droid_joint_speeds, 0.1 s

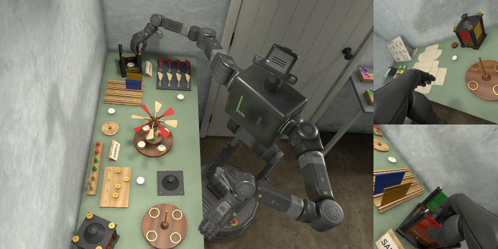R joints 116 127 -105 55 110 -61 -60, 56 -811 146, 8 -2 -100, 94 -34 8, 14, tips 15 32 124, 21 62 125, 4 61 125, -13 59 122, -28 59 109. L joints 86 53 -78 116 59 -81 62, 483 203 287, 0 0 -100, -100 0 0, 96, tips 15 12 123, 21 -106 124, 4 -106 125, -13 -107 122, -28 -104 102. Torso joints 362. Base. Camera 939 374 1521, -45 -37 -81, -74 67 10

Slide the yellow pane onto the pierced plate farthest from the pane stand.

[-0.23, 0.00, 0.26, 0.13, -0.01, -0.10, 0.16, 0.85, 0.000, 0.000, 0.000, 0.000, 0.000, 0.000, 0.000, 0.000, 0.000, 0.000, 0.000, 0.000, -0.001, 0.012, 0.000, 0.00, 0.00, 0.00, 0.00, 0.00, 0.00, 0.00, 0.00, 0.000, 0.000, 0.000, 0.000, 0.000, 0.000, 0.000, 0.000, 0.000, 0.000, 0.000, 0.000, 0.000, 0.000, 0.000, 0.000, 0.000, 0.000, 0.00]
